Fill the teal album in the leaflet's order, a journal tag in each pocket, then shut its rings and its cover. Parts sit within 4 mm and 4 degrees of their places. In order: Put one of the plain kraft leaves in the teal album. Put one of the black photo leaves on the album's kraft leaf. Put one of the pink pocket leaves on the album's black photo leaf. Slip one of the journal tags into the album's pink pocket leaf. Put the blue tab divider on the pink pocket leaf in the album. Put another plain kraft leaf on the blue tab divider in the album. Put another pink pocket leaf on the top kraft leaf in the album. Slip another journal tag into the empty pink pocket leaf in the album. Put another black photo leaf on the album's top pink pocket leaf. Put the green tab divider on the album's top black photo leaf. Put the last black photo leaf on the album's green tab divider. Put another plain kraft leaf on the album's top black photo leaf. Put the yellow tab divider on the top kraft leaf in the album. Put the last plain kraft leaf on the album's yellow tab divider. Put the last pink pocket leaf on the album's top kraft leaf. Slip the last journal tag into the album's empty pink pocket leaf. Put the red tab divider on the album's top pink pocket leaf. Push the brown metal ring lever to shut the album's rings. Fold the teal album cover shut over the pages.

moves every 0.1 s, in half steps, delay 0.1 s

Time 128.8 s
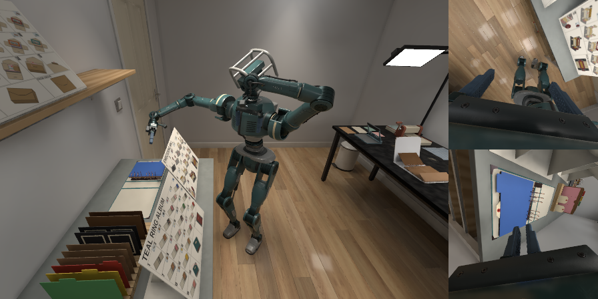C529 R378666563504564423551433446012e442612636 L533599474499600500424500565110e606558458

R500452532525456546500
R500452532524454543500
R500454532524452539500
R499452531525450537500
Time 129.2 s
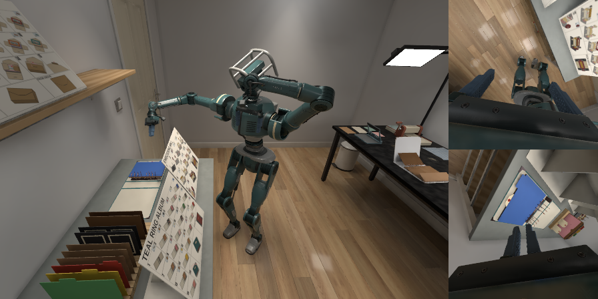C529 R378656570504579438584464460012e443610638 L533599474499600500424500565110e606558458

R499450531525448537500
R499452531525448534500
R500454530523450529500
R500460525520458522500
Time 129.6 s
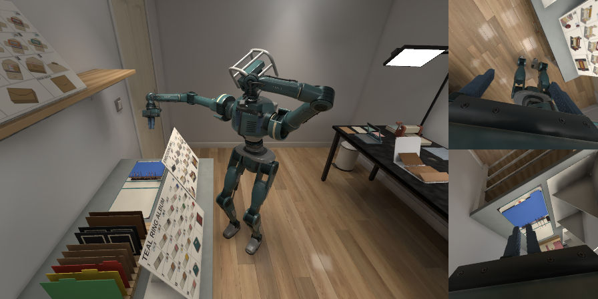C529 R378645577502589455599493492012e442609636 L533599474499600500424500565110e606558458

R499472518515470515500
R499484511509482509500
R500494504
hold
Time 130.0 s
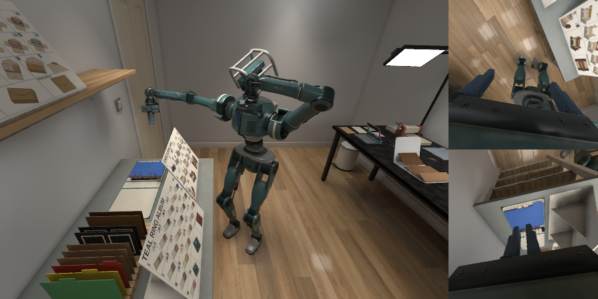C529 R377641580501593462600502507012e441609635 L533599474499600500424499565110e606558458

hold
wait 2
B503502504
B510509515
B519518529
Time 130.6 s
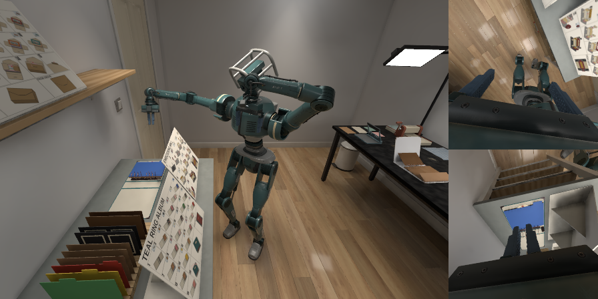C529 R377641575502592462600501509012e440609631 L534598472499600499423500564110e607558456

B527525540
B530528545
B528526542
B521519532
